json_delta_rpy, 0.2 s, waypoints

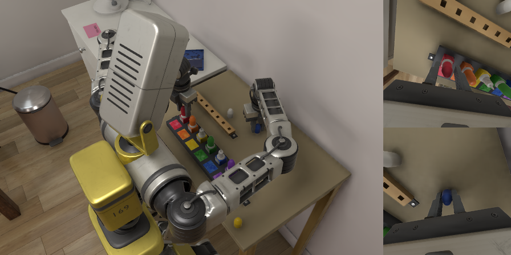R 508 32 17, 0 1 -100, 91 -42 0, 23. L 309 226 77, 0 0 -100, 16 -99 0, 36. Base. Camera -85 -517 962, 32 56 -76, 83 -55 -6

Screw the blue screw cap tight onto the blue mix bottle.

{"right": {"position": {"x": 0.2, "y": 0.1, "z": -1.1}, "grip": 0.00}, "left": {"position": {"x": 0.1, "y": 0.1, "z": -0.1}, "rotation": {"roll": 0.0, "pitch": 0.0, "yaw": 28.0}}}
